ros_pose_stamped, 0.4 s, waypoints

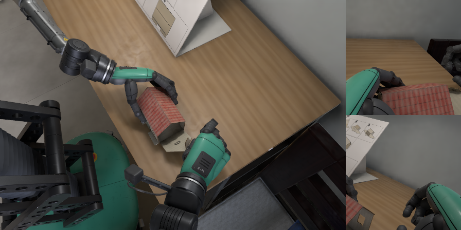R 463 -106 65, 19 57 -80, 76 44 49, 5, tips 18 33 106, 18 62 108, 7 44 74, -10 40 66, -22 39 60. L 391 -2 45, 24 -69 -68, -96 -25 -9, 71, tips 15 -4 125, 21 -91 125, 4 -90 125, -12 -86 122, -28 -89 109. Base. Camera 361 -306 659, 9 41 -91, 96 -28 -3
right_pose: {position: {x: 0.4634, y: -0.1059, z: 0.0651}, orientation: {x: -0.428, y: -0.846, z: -0.314, w: 0.050}}
right_gripper: {position: 0.0053}
right_thumb: {thumb_x: 0.0177, thumb_y: 0.0327, thumb_z: 0.1065}
right_index: {index_x: 0.0179, index_y: 0.0622, index_z: 0.1075}
right_middle: {middle_x: 0.0066, middle_y: 0.0437, middle_z: 0.0744}
right_ring: {ring_x: -0.0096, ring_y: 0.0404, ring_z: 0.0663}
right_little: {little_x: -0.0216, little_y: 0.0394, little_z: 0.0598}
left_pose: {position: {x: 0.3914, y: -0.0019, z: 0.0446}, orientation: {x: 0.714, y: -0.576, z: 0.338, w: 0.210}}
left_gripper: {position: 0.0711}
left_thumb: {thumb_x: 0.0154, thumb_y: -0.0043, thumb_z: 0.1246}
left_index: {index_x: 0.0213, index_y: -0.0909, index_z: 0.1254}
left_middle: {middle_x: 0.0040, middle_y: -0.0900, middle_z: 0.1254}
left_ring: {ring_x: -0.0122, ring_y: -0.0855, ring_z: 0.1217}
left_little: {little_x: -0.0277, little_y: -0.0894, little_z: 0.1092}
base: {forward: 0.0000, left: 0.0000, turn_left: 0.000}

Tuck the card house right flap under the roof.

right_pose: {position: {x: 0.4665, y: -0.1159, z: 0.0464}, orientation: {x: -0.330, y: -0.886, z: -0.319, w: 0.066}}
right_gripper: {position: 0.0048}
right_thumb: {thumb_x: 0.0177, thumb_y: 0.0328, thumb_z: 0.1065}
right_index: {index_x: 0.0179, index_y: 0.0621, index_z: 0.1074}
right_middle: {middle_x: 0.0065, middle_y: 0.0439, middle_z: 0.0746}
right_little: {little_x: -0.0215, little_y: 0.0395, little_z: 0.0599}
left_pose: {position: {x: 0.3917, y: -0.0016, z: 0.0401}, orientation: {x: 0.716, y: -0.575, z: 0.336, w: 0.209}}
left_gripper: {position: 0.0563}
left_thumb: {thumb_x: 0.0134, thumb_y: -0.0182, thumb_z: 0.1245}
left_index: {index_x: 0.0206, index_y: -0.0824, index_z: 0.1253}
left_middle: {middle_x: 0.0039, middle_y: -0.0873, middle_z: 0.1254}
left_ring: {ring_x: -0.0120, ring_y: -0.0838, ring_z: 0.1218}
left_little: {little_x: -0.0280, little_y: -0.0900, little_z: 0.1089}
base: {forward: -0.0001, left: -0.0001, turn_left: 0.000}
